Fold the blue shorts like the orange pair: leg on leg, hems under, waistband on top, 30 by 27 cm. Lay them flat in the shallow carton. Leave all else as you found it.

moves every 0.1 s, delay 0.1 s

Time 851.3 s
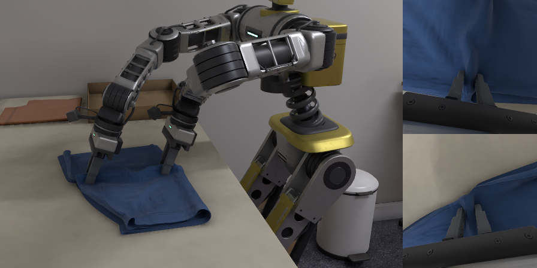C520 R428625510464593489471500596022e471553582 L473625524464593489472500596023e506545465

L500501500501500500497
R500502500500500499497
L500501500500500500497
R500502500500500500497
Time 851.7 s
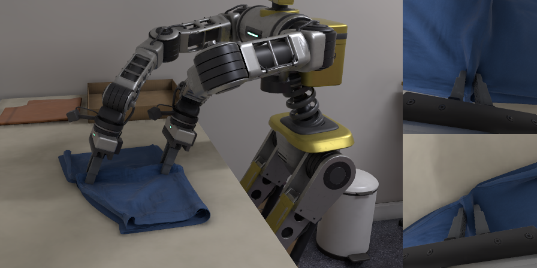C520 R428625510464593489471500596017e471553581 L473625524464593490472500596018e506545465

L499501500500500499497
hold
L500501500500500500500
hold
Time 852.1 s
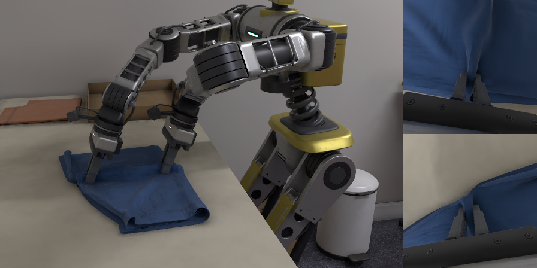C520 R428625510464592489471500596016e471553581 L473625524464593489471500596014e506545465

hold
R500502501500501499492 L499501500500500500493
R500502501500501499492 L499501500500500500493
R500502500500500500493
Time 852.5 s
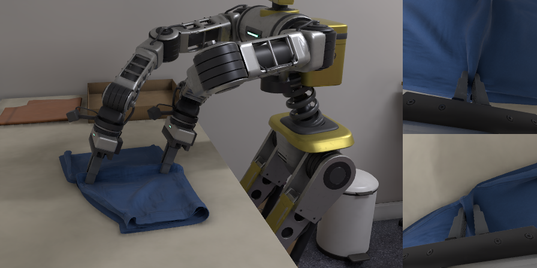C520 R429625510464593489471501596013e471553581 L473624524464593489471500596006e506545465

R500502500501500500494
R500502501501500500494
hold
hold
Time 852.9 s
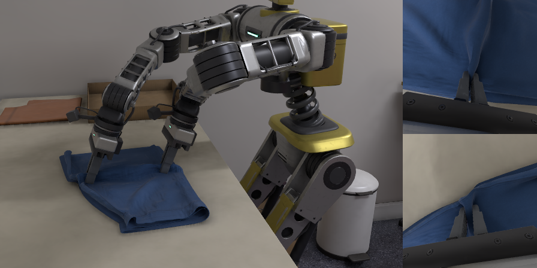C520 R429625510464593489471500596013e471553581 L473624524464593489471500596006e506545465

hold
R500501500 L500500499
R500499500 L500499499
R500496500 L500496500
R500493501 L500492500
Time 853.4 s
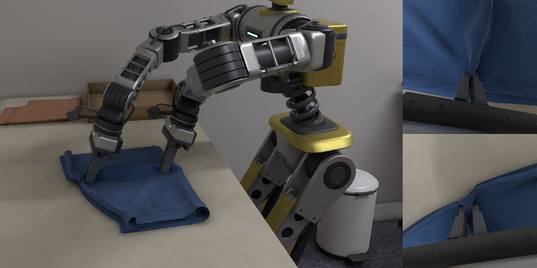C520 R429624510464593489471500596012e471553581 L473624524464593489471500596006e506545465

R499490501 L500489500
R499488500 L500488500
R500487500 L500488500
R500487500 L500488500
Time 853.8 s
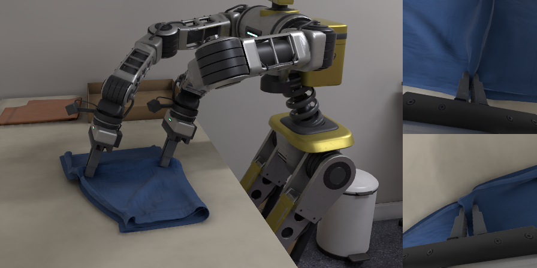C520 R429619510464593489471500596012e470550582 L473619524464593489471500596006e506543464

R500488500 L500488500e501489499
R500488500 L500488500
R500489500 L500489501
R500492500 L500491500
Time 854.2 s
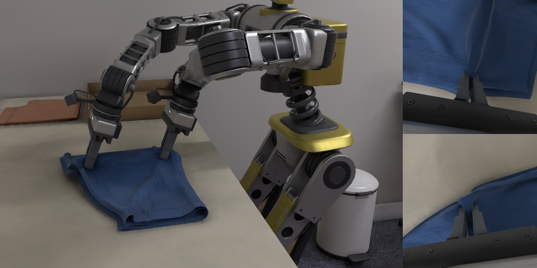C520 R429615510464593489471500596012e470547583 L473615524464593489471500596006e507538463

R500494500 L500494500
R500496500 L500496500
R499498500
hold
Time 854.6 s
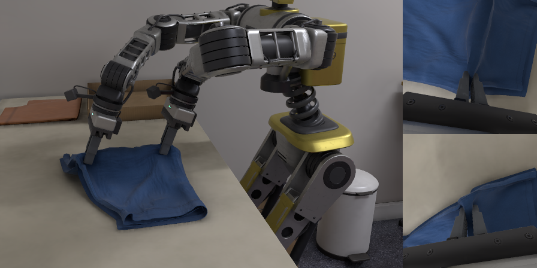C520 R429612510464593489471500596012e469545583 L473611524464593489471500596006e508537463

L500500500
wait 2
R500499500 L500499500
R500498500 L500498500
R500496500 L500496500
R500494500 L500494500
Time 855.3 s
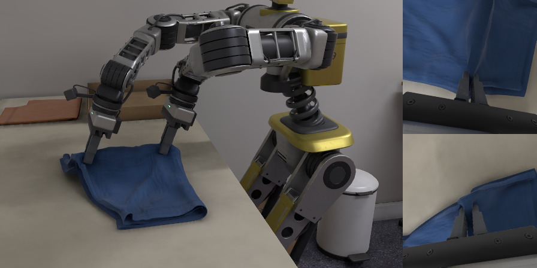C520 R429611510464593489471500596012e469545583 L473611524464593489471500596006e508537463

R500491500 L500491500
R500489500 L500489500
R500488500 L501487500
R500486500 L501486500
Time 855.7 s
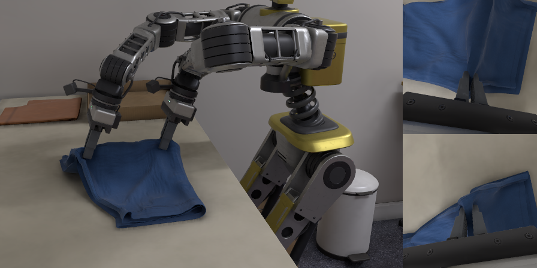C520 R429608510464593489471500596012e469543584 L473608524464593489471500596006e508535463

R500484500 L500484501
R500482500 L500482501
R500480500 L500480500e504486500
R500479500 L500479500e505485499
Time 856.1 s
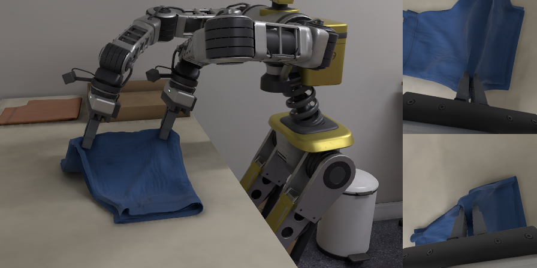C520 R429601510464593489471500596012e469539584 L473600524464593489471500596006e510531462

R500477501 L500477500e506486498
R500476501 L500476500
R500476500 L500477500
R500477500 L500478500
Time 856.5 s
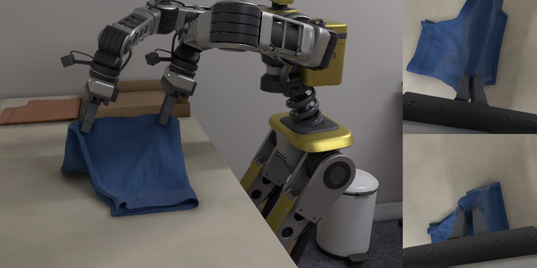C520 R429591510464593489471500596012e469534585 L473590524464593489472500596006e512525462

R500478500500501500500 L500478500500501500500
R499479501 L500478500
R500480501 L500479500
R500480501 L500481500
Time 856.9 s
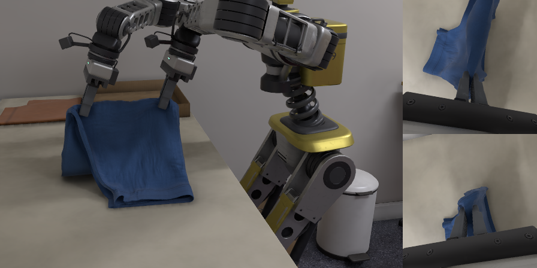C520 R429581510464593490472500596012e470529585 L473581524464593489472500596006e514520461

R499481500 L501481500
R500482500 L500482500
R500483501 L500483500e505490501
R499483501500501500500 L500483500500501500500e505490501
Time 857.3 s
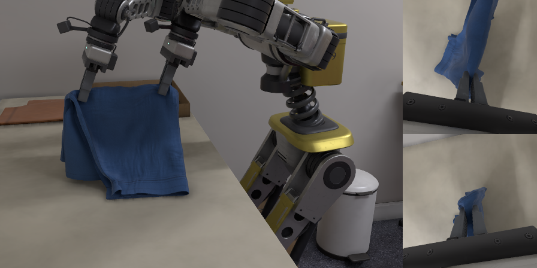C520 R429572511464593490472500596012e471525585 L473572524464593490472500596006e516517461

R499484501 L500484501
R499485502500501500500 L500485501500501500500
R497485504499503501500 L498485501499503500500
R495484506499504500500 L497485501499504499500
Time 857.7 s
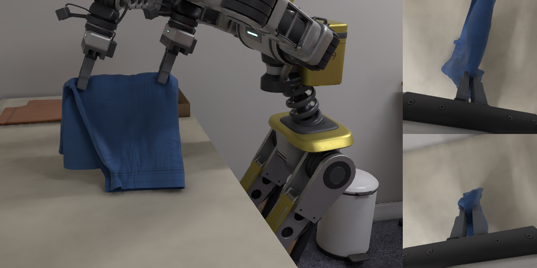C520 R428566511464593490473500596012e472522584 L473566524464593490473500596006e518513462

R493485509499505500500 L495485501499504499500
R491486511498506500500 L494486502498505500500
R490486513497507500500 L493486502497507500500
R489487515497507499500 L491486502497508499500
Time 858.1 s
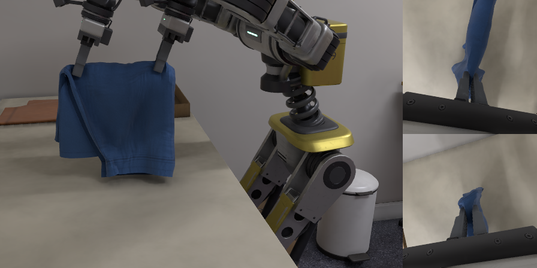C520 R426560514464593491480502598012e472519586 L471559524464593491479502598006e518511463

R488488516497508499500 L490487503497508499500
R487488517497509500500 L490489503497509500500
R488489517497509500500 L489490503496509500500
R488491517497509500500 L489490503496508500500
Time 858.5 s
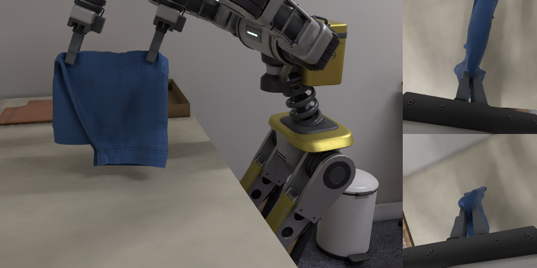C520 R420553522463593490493508599012e470517592 L466553526463593491493507600006e516510465

R487493518497509500500 L488492504497509500500
R488493518497508501500 L488493504497509501500
R489494517497508501500 L488495504496508501500
R489496516496508500500 L489496505496507500500
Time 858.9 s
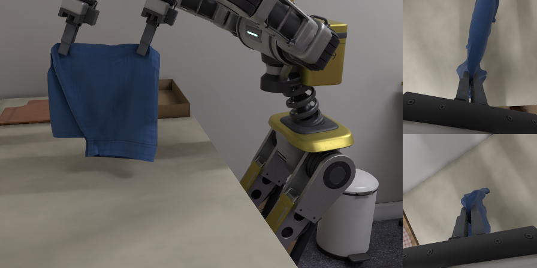C520 R415550529462592491505512599008e468515598 L462550527462592491505512599006e514509468

R489497516496507500500 L488497505497507500500e496496508
R489497517497507501500 L488497505497508501500
R489496518497508501500 L488496505496508501500
R489497519496508501500 L487496506496508501500
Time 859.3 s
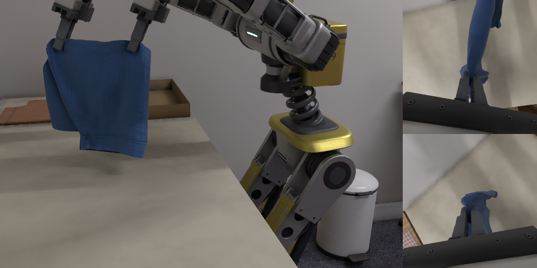C520 R410549536460591490516518597008e466515604 L456548529460591491516517597006e512508472

R488498520496508501500 L485497507496508501500
R488497520496508501500 L485498507496508501500
R488497520496508501500 L485498508495508502500
R488497520495508502500 L484497508495508502500
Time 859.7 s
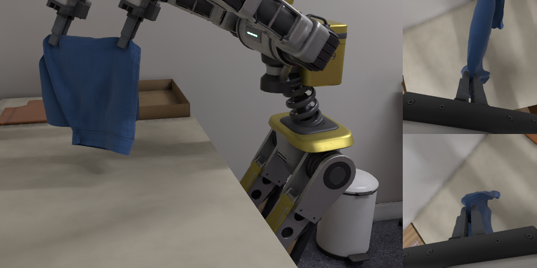C520 R406547545458590490528523593008e465514612 L450547532458590490528523593006e508508476

R488498521495508502500 L484497509496508502500
R488498522496509502500 L484498509496508502500
R488498522496509502500 L483498509495508502500
R488498522495508502500e500498518 L482498510495508503500
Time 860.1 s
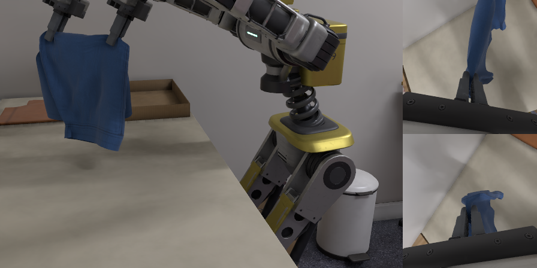C520 R400546556454588489540531586008e464515620 L442546536454588490540531586006e505508481

R488499521495508502500 L483498510496508503500
R489499520496508503500 L484498509496508502500
R490499518497507503500 L484499508496507502500
R491499517497506502500 L485499509497506503500
